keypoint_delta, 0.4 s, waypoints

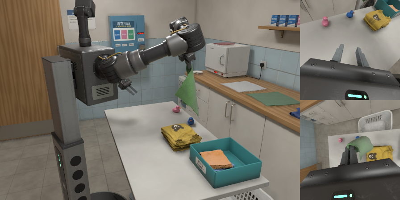R 230 292 1402, 27 83 49, 47 33 -82, 3. L -125 535 1662, 73 61 -31, -40 2 -92, 38. Base. Camera 1533, -1 34 94, 100 2 0

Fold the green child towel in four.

R470498566481513485476510492 L503503490513487502509488504 B500500500
